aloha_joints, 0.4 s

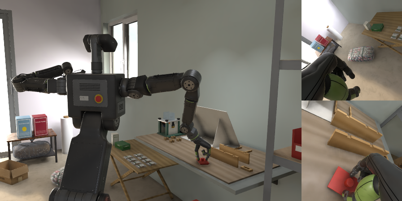R joints 49 109 -115 116 6 -44 139, 148 -589 35, 0 1 -100, 34 -94 -1, 19, tips 15 23 125, 15 71 126, 6 43 74, -10 40 66, -22 39 60. L joints 85 88 -56 144 78 -97 71, 328 328 353, 0 1 -100, -94 -34 -1, 9, tips 15 -29 124, 15 -64 125, 7 -44 74, -10 -40 66, -22 -39 60. Torso joints 467. Base. Camera -1302 -624 571, 96 23 -14, 23 -97 0
[1.489, 1.543, -0.973, 2.511, 1.355, -1.693, 1.234, 0.10, 0.015, -0.029, 0.124, 0.015, -0.064, 0.125, 0.007, -0.044, 0.074, -0.010, -0.040, 0.066, -0.022, -0.039, 0.060, 0.859, 1.899, -2.012, 2.033, 0.109, -0.776, 2.420, 0.20, 0.015, 0.023, 0.125, 0.015, 0.071, 0.126, 0.006, 0.043, 0.074, -0.010, 0.040, 0.066, -0.022, 0.039, 0.060, 0.467, 0.000, 0.000, 0.000]

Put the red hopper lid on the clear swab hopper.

[1.489, 1.543, -0.973, 2.511, 1.355, -1.693, 1.234, 0.10, 0.015, -0.030, 0.124, 0.015, -0.064, 0.125, 0.007, -0.044, 0.074, -0.010, -0.040, 0.066, -0.022, -0.040, 0.059, 0.859, 1.899, -2.011, 2.033, 0.109, -0.777, 2.419, 0.05, 0.015, 0.033, 0.125, 0.016, 0.060, 0.126, 0.006, 0.044, 0.073, -0.010, 0.040, 0.066, -0.021, 0.039, 0.060, 0.467, 0.000, 0.000, 0.000]
